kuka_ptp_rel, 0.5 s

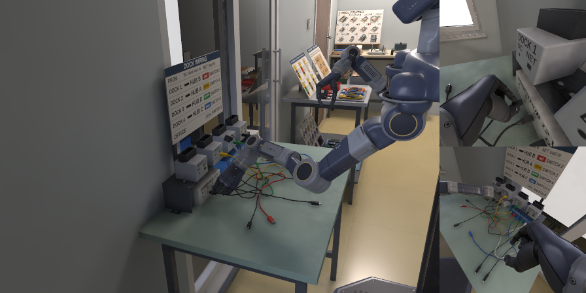R joints 84 63 -49 109 100 -100 3, 363 -300 274, -16 34 -93, 91 42 0, 15, tips 15 26 124, 16 68 125, 7 44 74, -10 41 66, -21 39 60. L joints 3 51 -51 49 -12 -85 138, 683 175 34, 57 -1 -82, -1 -100 0, 1, tips 15 -35 124, 16 -55 126, 6 -46 62, -11 -43 56, -22 -42 51. Torso joints 552. Base. Camera 113 1240 714, 42 -83 -38, -90 -43 -6

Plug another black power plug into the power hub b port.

R: PTP_REL {A1 -0.19, A2 0.03, A3 -0.11, A4 -0.24, A5 -0.14, A6 0.08, A7 -0.07}
R: GRIP(15.1)
L: PTP_REL {A1 -2.65, A2 1.94, A3 0.66, A4 -4.61, A5 0.29, A6 0.97, A7 1.37}
L: SET_thumb({thumb_x 1.0, thumb_y -7.3, thumb_z -6.1})
L: SET_index({index_x 1.7, index_y 7.8, index_z -8.0})
